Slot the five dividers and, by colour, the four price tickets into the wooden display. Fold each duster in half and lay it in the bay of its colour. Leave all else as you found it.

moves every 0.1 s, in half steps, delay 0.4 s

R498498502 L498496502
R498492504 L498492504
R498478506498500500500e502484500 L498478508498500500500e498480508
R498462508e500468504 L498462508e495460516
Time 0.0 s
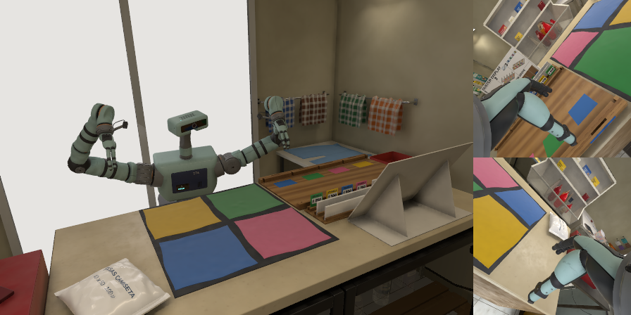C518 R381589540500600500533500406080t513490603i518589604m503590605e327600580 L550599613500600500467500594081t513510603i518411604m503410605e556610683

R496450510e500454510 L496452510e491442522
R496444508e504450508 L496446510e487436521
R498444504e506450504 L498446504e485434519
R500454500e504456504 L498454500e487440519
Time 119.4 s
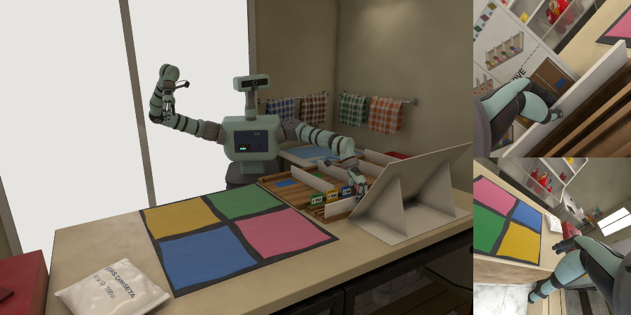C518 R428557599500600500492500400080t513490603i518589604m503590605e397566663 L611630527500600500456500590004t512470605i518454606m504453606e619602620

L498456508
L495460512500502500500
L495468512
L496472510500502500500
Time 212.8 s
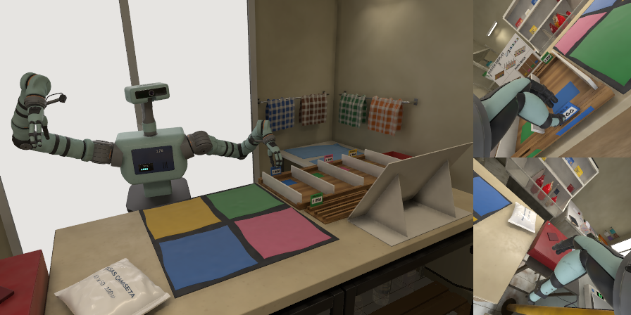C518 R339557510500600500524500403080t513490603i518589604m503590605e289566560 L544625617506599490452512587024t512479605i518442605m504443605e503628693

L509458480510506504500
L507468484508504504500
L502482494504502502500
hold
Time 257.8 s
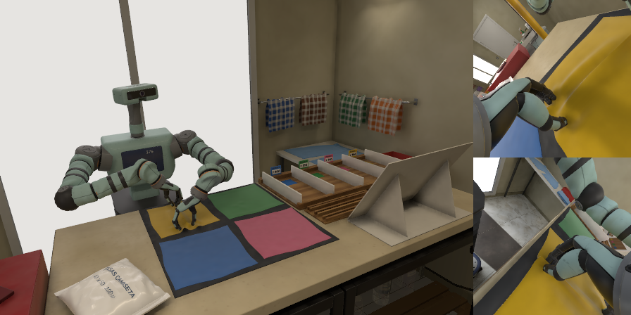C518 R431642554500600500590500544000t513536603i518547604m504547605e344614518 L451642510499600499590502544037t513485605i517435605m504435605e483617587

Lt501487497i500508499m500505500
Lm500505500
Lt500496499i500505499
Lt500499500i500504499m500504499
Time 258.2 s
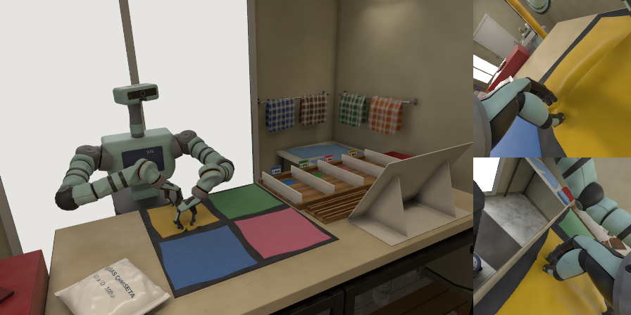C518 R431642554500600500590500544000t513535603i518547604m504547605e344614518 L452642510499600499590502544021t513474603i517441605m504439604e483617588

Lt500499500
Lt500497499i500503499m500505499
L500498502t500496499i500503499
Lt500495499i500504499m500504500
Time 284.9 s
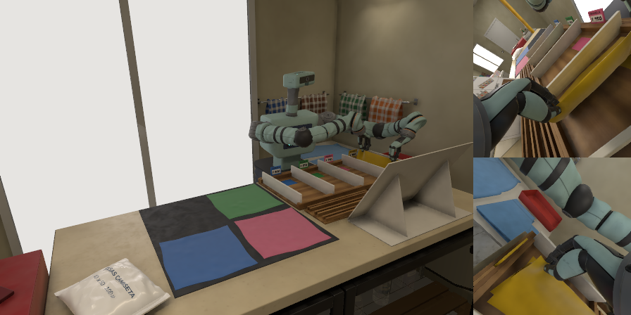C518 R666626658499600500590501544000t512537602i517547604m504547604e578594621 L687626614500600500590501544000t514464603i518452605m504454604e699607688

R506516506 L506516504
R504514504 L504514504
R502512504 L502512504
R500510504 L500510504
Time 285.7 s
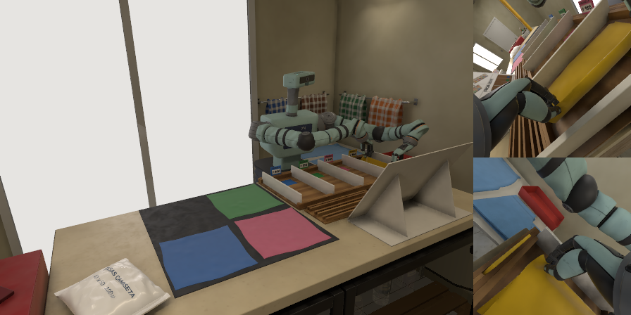C518 R670635660500600500590501544000t512537602i517547604m504547604e582600625 L692635616500600500590500544000t514464603i518452605m504454604e700612691

R502498504 L502498504
R506500506 L508500506
hold
hold
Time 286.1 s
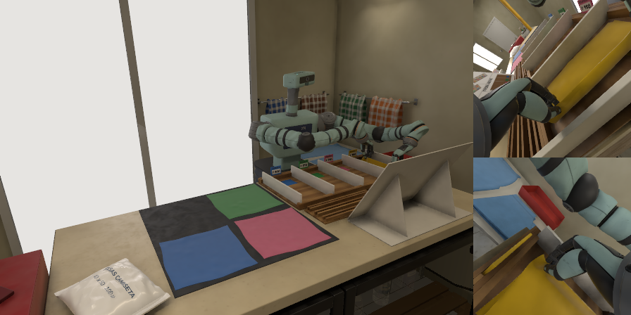C518 R671636660500600500590501544000t512537602i517547604m504547604e582601625 L692636616500600500590500544000t514464603i518452605m504454604e700613692

R498496502
hold
hold
R494496502i500492497 L496496500t501489496m500503499
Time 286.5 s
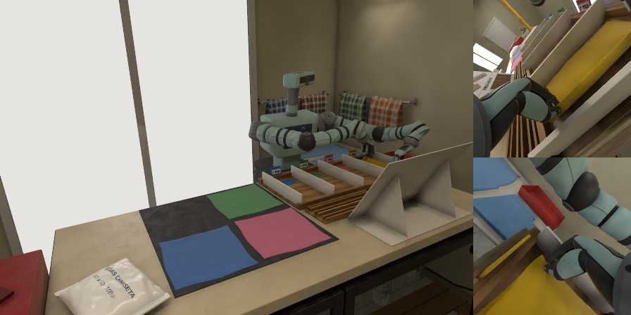C518 R672636661499600500590501544000t512537602i517547604m504547604e583601626 L693636617500600500590500544000t514464603i518452605m504454604e700613692

Rt502505498i500496498m500499499 L494494500t500494498i499506498m500500499
R494496500t501495501i500502500m500504500 Lt499504500i500499499m500495500
Rt501488502i500507501m500507501 Lt499511502i500494500m500492501
R496490500t501487502i500508501m500507501 L498490502t499513502i500493500m500492501
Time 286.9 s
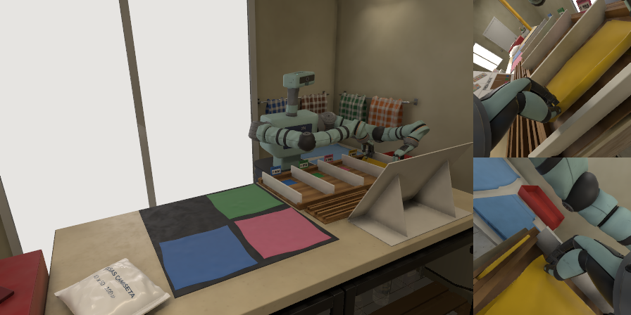C518 R672636661500600500590500544000t512537602i517547604m504547604e583601627 L693636617500600500590500544000t514464603i518452605m504454604e700613692

R498482502t500491501i500506501 L498482502m500495501
R496472502i500502500 L496472502t500504500
R494464500t500499500 L494464502
R492454498 L492454500
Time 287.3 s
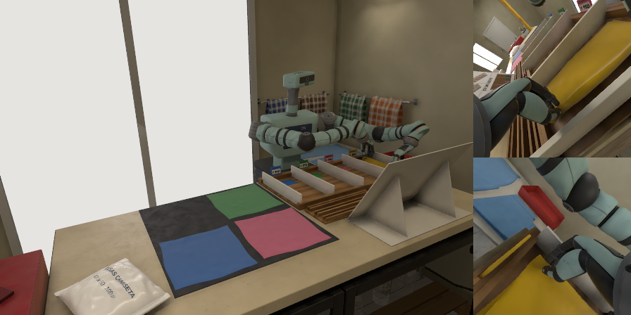C518 R671636661500600500590500544009t513530604i517551605m504552605e583601626 L693636617500600500590500544008t513470604i518449605m504448605e700613692

R488446497 L488444497
R484442497 L484440495
R482444495 L484446495
R488464497 L488466497
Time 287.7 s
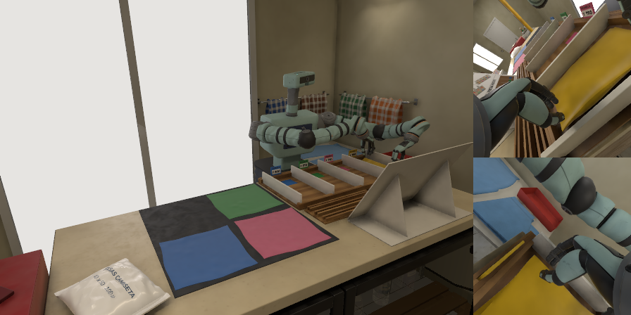C518 R671630661500600500590501544018t513524604i517555605m504555605e583597626 L693630617500600500590500544018t513476604i518445605m504445605e700610691

L494486502
L498496502
hold
hold
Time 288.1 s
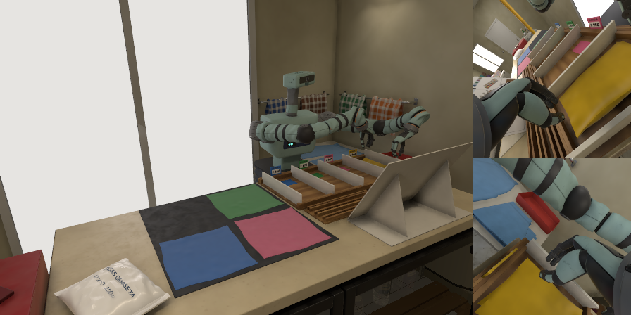C518 R669618659500600500590500544018t513524604i517555605m504555605e581591625 L690618615500600500590500544018t513476604i518445605m504445605e700603689

hold
L494496502
L494496502
hold
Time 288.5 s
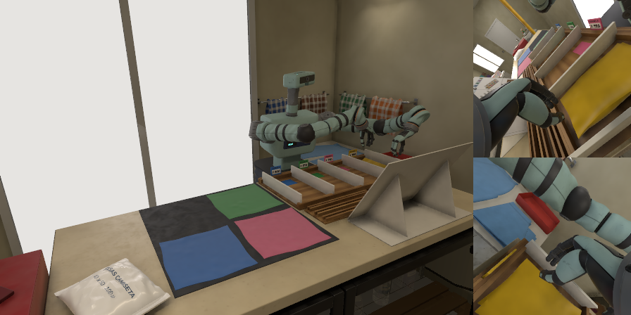C518 R669618659500600500590501544018t513524604i517555605m504555605e581590625 L690618615500600500590500544018t513476604i518445605m504445605e700602688

hold
R486496491t500499500i500501500m500501500 L486496493t500501500i500499500m500499500
R475494483t500497500i500503500m500503500 L475496483t500503500i500497500m500497500
R467494474 L467494474
R463494470502502500500t500497500i500503500 L461492470500502500500t500503500i500497500
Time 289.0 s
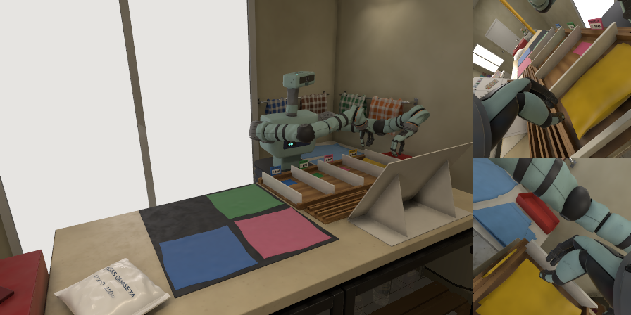C518 R669618659500600500590500544018t513524604i517555605m504555605e581590625 L690618615500600500590500544018t513476604i518445605m504445605e700602688

R458494466t500497500i500503500m500503500 L456492466t500504500i500497500m500497500
R454494460500502500500i500503500 L450492462
R448492456t500495500i500505500m500505500 L446492457498502498500t500505500i500496500m500495500
R446492455t500497500i500502500m500502500 L444492455t500503500i500498500m500497500
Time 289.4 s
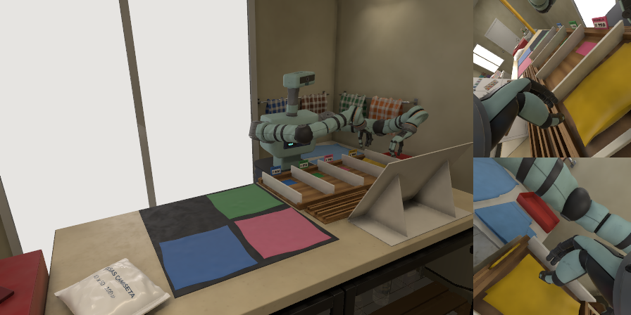C518 R665618656500600500590500544023t513522604i518557605m504557605e577590621 L686618612500600500590500544023t513478604i518443605m504443605e697602685

R446492455t500495500i500505500m500505500 L446492455t500505500i500495500m500495500
R450492460500502500500t500498500i500502500m500502500 L450492460500502500500t500502500i500497500m500498500
R458494464t500495500i500505500m500505500 L454492466t500505500i500495500m500496500
R463494468t500498500i500502500m500502500 L461494470t500502500i500498500m500498500
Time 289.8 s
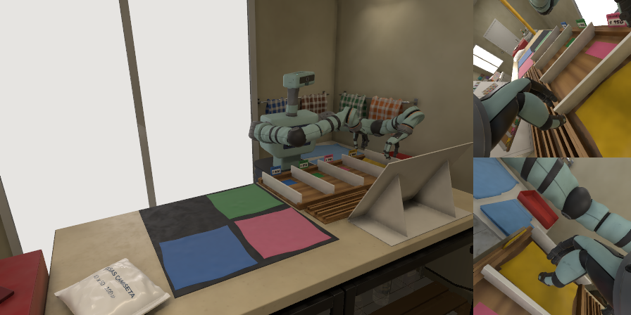C518 R655617647500600500591500542029t513518604i518561605m504561605e567592614 L676617602500600500591500542030t512482604i518440605m504439605e691600676

R469494477t500496500i500504500m500504500 L469494477t500504500i500496500m500496500
R477494481 L475494483
R486496491 L484496491i500498500
hold
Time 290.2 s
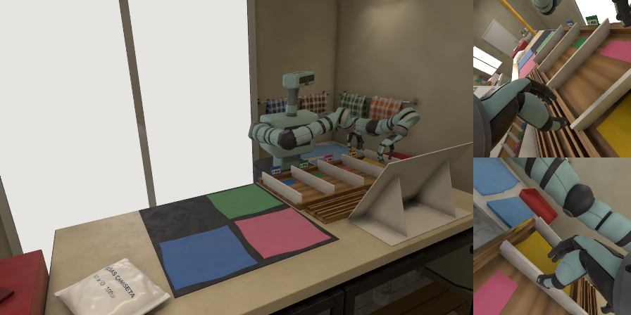C518 R645616637501600500591499541038t512514604i518565605m504565605e557593609 L665616593500600501591500541038t512486604i518435605m504435605e681597667

L498496504
hold
R498498502
hold
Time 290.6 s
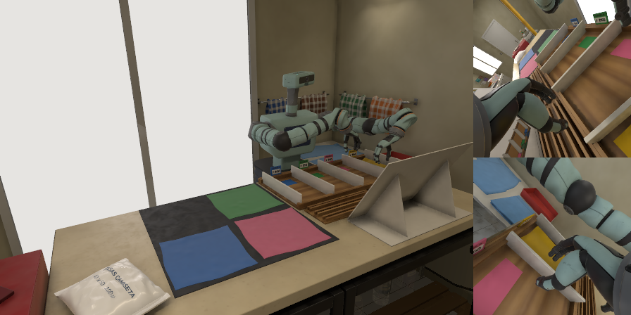C518 R640615632501600500591499542045t512511604i518568605m504568605e552593607 L660615588500600501591500541045t512489604i518432605m503431605e675594663

L498498504
R498498500 L500498504
hold
R500498502
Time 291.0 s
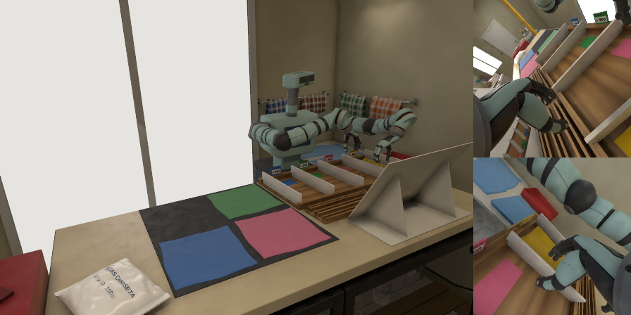C518 R640615633500600500591500542045t512511604i518568605m504569605e552593607 L660615588500600500591500541046t512490604i518432605m503431605e675594663

hold
hold
B500499500
L498496504 B499494500
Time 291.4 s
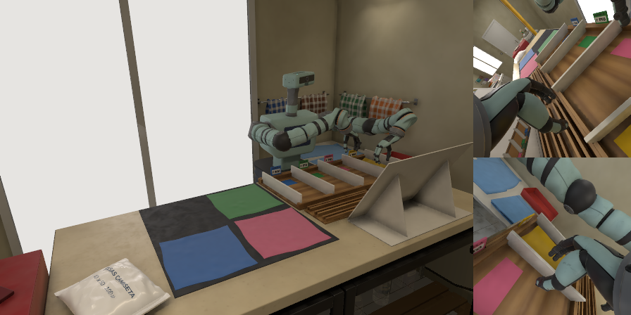C518 R640615632500600500591500542045t512511604i518568605m504569605e552593607 L660615588500600500591500541046t512490604i518432605m503431605e676594663

B498487500
B498480501
B497473501
B496466501
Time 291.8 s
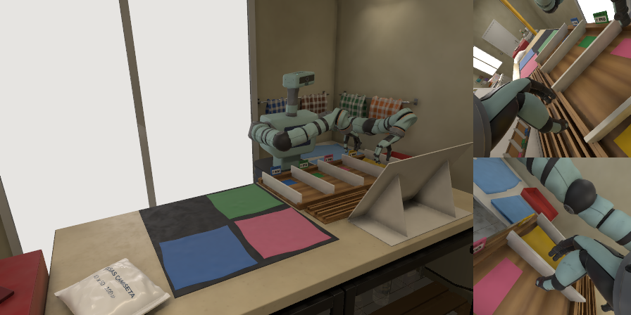C518 R640615632500600500591500542045t512511604i518568605m504569605e552593607 L660615588500600500591500541046t512490604i518432605m503431605e675594663

B496460501
B496455501
B495450501
R496498502 B494445501
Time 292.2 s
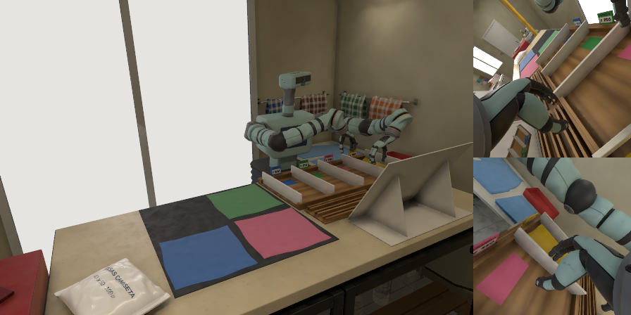C518 R633615630500600500591500542045t512511604i518569605m504569605e543593604 L653615586500600500591500542046t512490604i518432605m503431605e667594661

B493441501
B493437501
B493434501
B493432502
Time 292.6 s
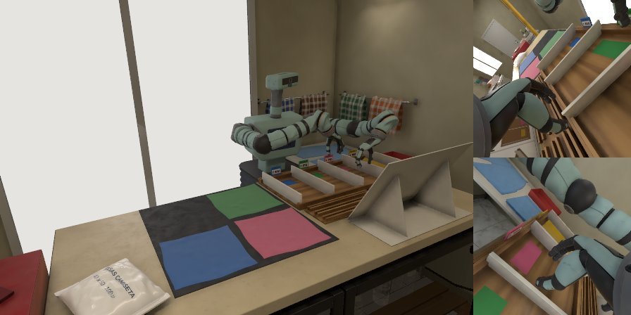C518 R614616624500600500591500542045t512511604i518569605m504569605e525593597 L635615580500600500591500542046t512490604i518432605m503431605e649594655

B492431502
B492430501
B493429501
B493430502
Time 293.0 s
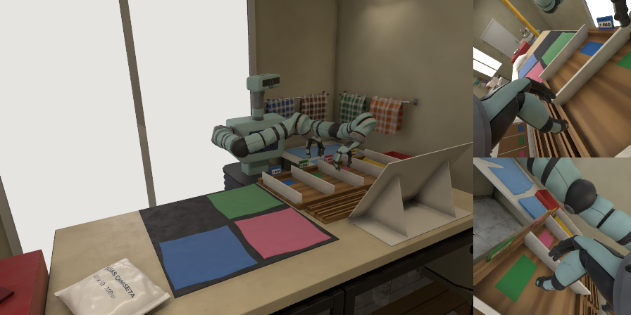C518 R587615615500600500591500542045t512511604i518569605m504569605e499593588 L608615571500600500591500542046t512490604i518432605m503431605e623594646

B492431502
B493433501
B493436501
B493440502
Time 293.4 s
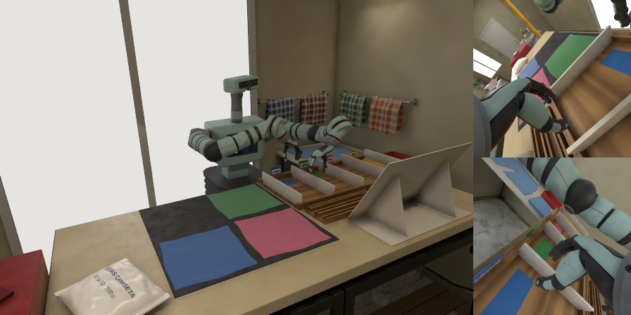C518 R558615605500600500590500543045t512511604i518569605m504569605e470593578 L579615561500600500590500543046t512490604i518432605m503431605e593594637

B494443502
B495447501
B495452501
B495458501
